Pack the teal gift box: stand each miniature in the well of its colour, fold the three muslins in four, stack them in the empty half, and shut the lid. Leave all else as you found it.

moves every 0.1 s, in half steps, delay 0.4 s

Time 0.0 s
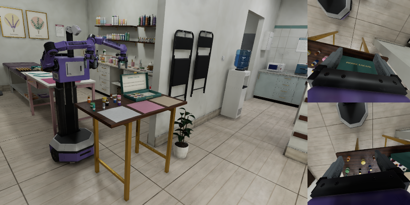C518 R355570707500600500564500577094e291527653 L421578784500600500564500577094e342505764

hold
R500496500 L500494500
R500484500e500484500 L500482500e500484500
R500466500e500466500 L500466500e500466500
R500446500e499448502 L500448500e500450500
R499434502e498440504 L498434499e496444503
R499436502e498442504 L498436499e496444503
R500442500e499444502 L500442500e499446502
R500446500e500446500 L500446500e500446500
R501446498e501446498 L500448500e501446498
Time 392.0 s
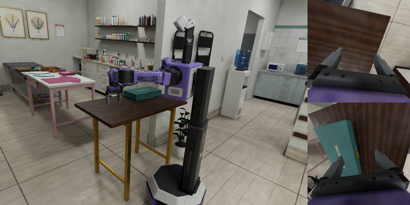C518 R528596724482597516572524435093e621552722 L435616590500600500431500428094e469549514

done
